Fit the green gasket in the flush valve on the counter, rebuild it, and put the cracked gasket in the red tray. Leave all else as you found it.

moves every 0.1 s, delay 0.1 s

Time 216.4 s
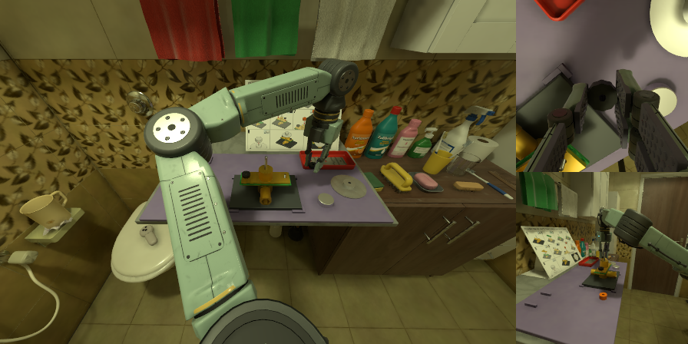C541 R543581358500600501588500453025e464540316

R478484490499452500500e484495488
R474488489499451500500e481492484
R472492487499452500500e477497483
R469494486500451500500e475495479
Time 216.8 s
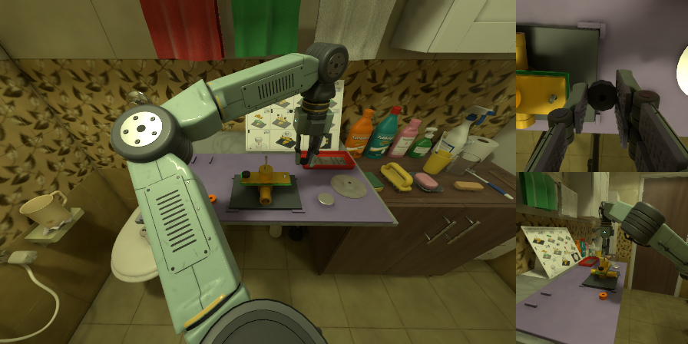C541 R532576353500600501597499524025e455538310

R472499488499455500500e477501482
R477502490499462500500e482503487
R485509494499470501500e487501489
R492512496499479501500e493498492
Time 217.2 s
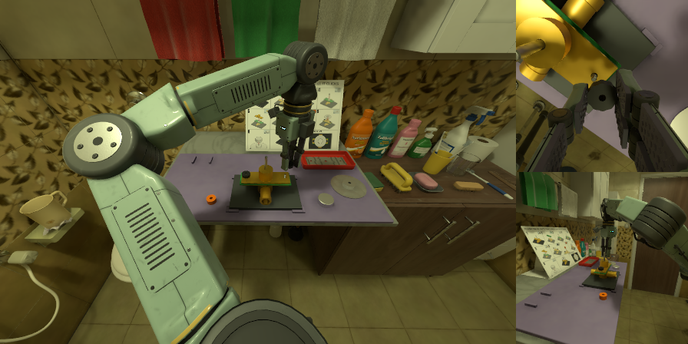C541 R522577348500600501568500574025e447538302

R497508498500489500500
R499502500500496500500
hold
hold
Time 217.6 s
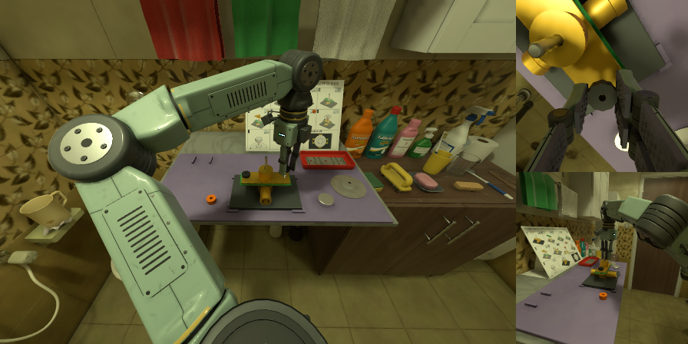C541 R521579348500600500559500580025e446538301

hold
R500501500
R500503500
R500504500
R500505500
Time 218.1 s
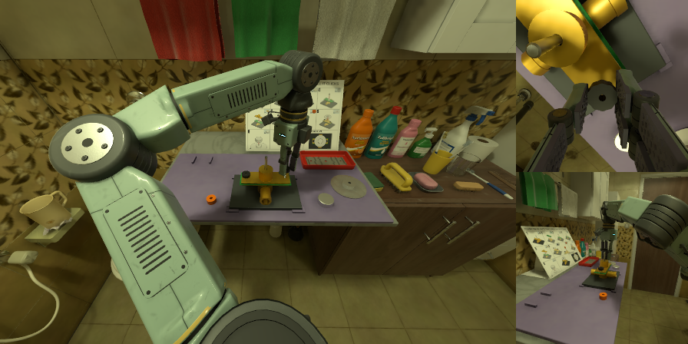C541 R521580348500600500560500580025e446538301

R500505500
R500505500
R500505500
R500505501
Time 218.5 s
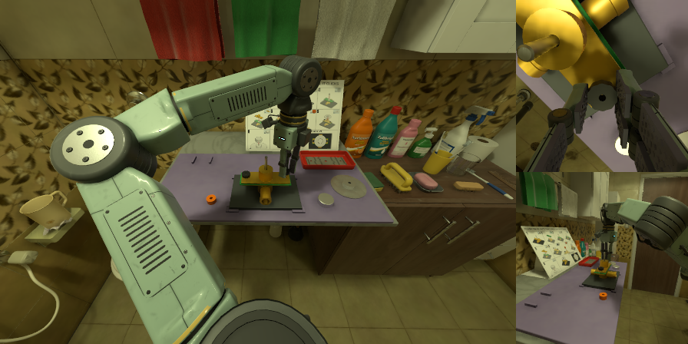C541 R521582348500600500560500580025e445539302

R500505501
R500505500
hold
hold
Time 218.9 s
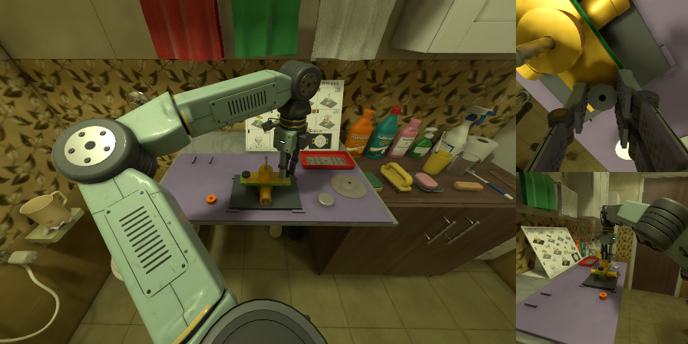C541 R521584348500600500560500580025e445539302

R500501500500512500500
R500501500500526500500
R500501500500541500500
R499501501500552500500
